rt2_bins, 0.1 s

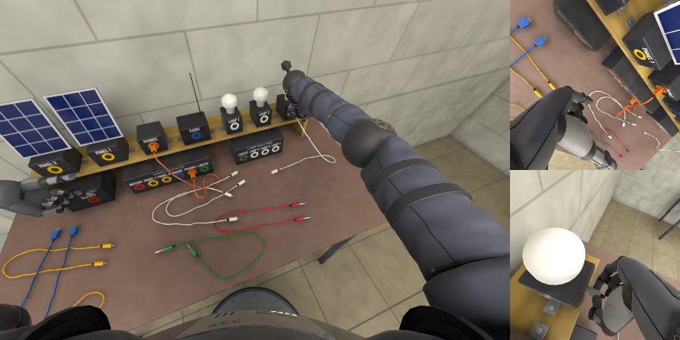R 779 -157 153, 25 29 -92, 34 -92 -20, 0, tips 13 36 105, 18 57 108, 7 45 62, -10 43 56, -22 42 50. L 389 444 233, 34 -91 -25, -14 -32 94, 71, tips 15 12 123, 15 -104 124, 6 -44 74, -10 -40 66, -21 -39 60. Base. Head 0 53. Camera 119 -3 656, 61 0 -79, 0 -100 0

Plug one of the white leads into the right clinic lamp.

0 124 124 127 128 128 126 255 128 128 128 128 128 128 128 128 128 128 128 128 128 128 128 128 128 128 128 128 128 66 128 128 128 128 128 128 128 128 128 128 128 128 128 128 128 128 128 128 128 128
